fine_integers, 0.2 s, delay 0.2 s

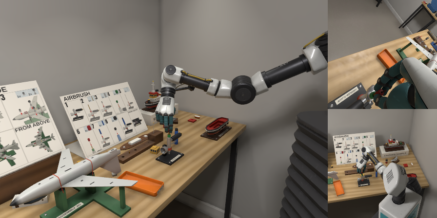R 571 -313 142, 0 0 -100, 20 98 0, 3, tips 16 37 124, 23 54 125, 7 54 125, -10 42 56, -22 42 51. Base. Camera 641 625 538, -5 -95 -31, -100 5 0
57073,-31292,14163,3100,31229,37,268,1596,3670,12376,2344,5441,12497,654,5434,12486,-1043,4205,5605,-2198,4193,5073,0,0,0

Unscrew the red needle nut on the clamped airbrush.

57072,-31440,14210,-348,31403,15,0,1557,4626,12057,2250,4819,12260,608,4851,12204,-1019,4187,5621,-2156,4193,5057,4,-5,2
